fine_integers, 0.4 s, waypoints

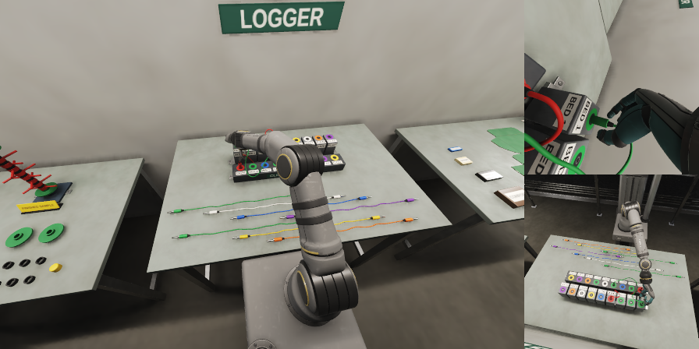R 702 159 982, 61 -36 -71, 54 84 3, 14, tips 12 21 104, 13 58 105, 6 36 62. Base. Camera 16 147 1545, 63 -10 -77, -16 -99 0
70190,15914,98158,6845,22680,-2370,1416,1205,2054,10408,1292,5827,10494,561,3633,6165,0,0,0

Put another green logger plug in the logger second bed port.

63290,20710,105166,7452,24421,-968,1510,1205,2061,10410,1325,5810,10491,560,3641,6186,-7,-5,-1
